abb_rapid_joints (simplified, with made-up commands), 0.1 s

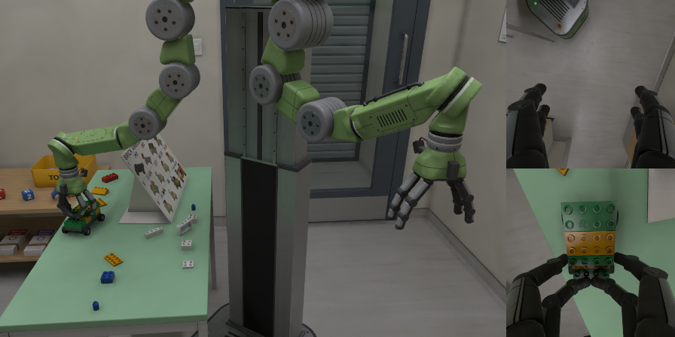R joints 65 -5 32 51 151 94 -25, 244 -551 787, -1 -1 -100, -37 93 0, 62, tips 18 -38 146, 18 40 147, -18 7 140, -18 -7 140. L joints 75 -27 84 61 73 -162 -51, 179 554 1082, 0 0 -100, -65 76 0, 126, tips 18 74 147, 18 -74 147, -18 -74 147, -18 74 147. Torso joints 847. Base. Camera 1001 642 1507, -78 -49 -40, -53 85 0
T_ROB_R: MoveAbsJ [64.8,-4.6,32.1,51.2,151.1,94.0,-24.6], v10, fine, tool0;
T_ROB_R: g_MoveTo 61.7;
T_ROB_R: Set_thumb [18.2,-37.9,146.1];
T_ROB_R: Set_index [18.4,39.8,146.8];
T_ROB_R: Set_middle [-18.4,7.2,140.0];
T_ROB_R: Set_ring [-18.4,-7.2,140.0];
T_ROB_L: MoveAbsJ [74.6,-27.5,84.2,61.2,72.7,-162.4,-51.1], v10, fine, tool0;
T_ROB_L: g_MoveTo 126.1;
T_ROB_L: Set_thumb [18.4,74.0,146.6];
T_ROB_L: Set_index [18.4,-74.1,146.5];
T_ROB_L: Set_middle [-18.4,-74.1,146.5];
T_ROB_L: Set_ring [-18.4,74.1,146.5];
Set_torso [847.2];
Set_base [0.0,0.0,0.0];

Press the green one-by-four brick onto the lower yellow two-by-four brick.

T_ROB_R: MoveAbsJ [64.8,-4.6,32.2,51.3,151.3,94.0,-24.6], v10, fine, tool0;
T_ROB_R: g_MoveTo 68.6;
T_ROB_R: Set_thumb [18.2,-42.9,146.1];
T_ROB_R: Set_index [18.4,44.8,146.8];
T_ROB_R: Set_middle [-18.4,15.2,142.0];
T_ROB_R: Set_ring [-18.4,-15.2,142.0];
